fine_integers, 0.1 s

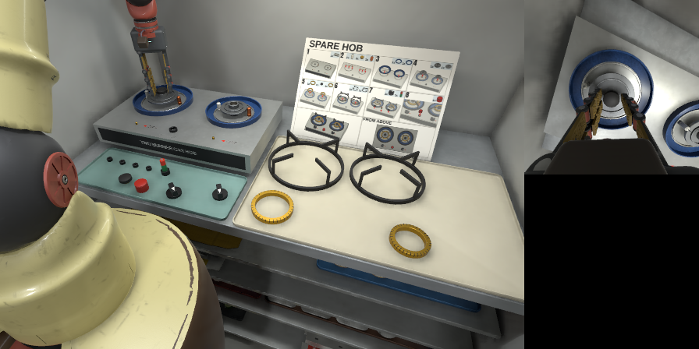R 733 239 937, -1 0 -100, 35 -94 -1, 40. Base. Camera -120 -295 1381, 73 17 -66, 22 -98 -1
73260,23871,93709,-30871,-5528,97,3958,0,0,0

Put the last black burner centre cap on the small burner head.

73251,23868,93771,-30870,-5527,89,4565,6,1,0
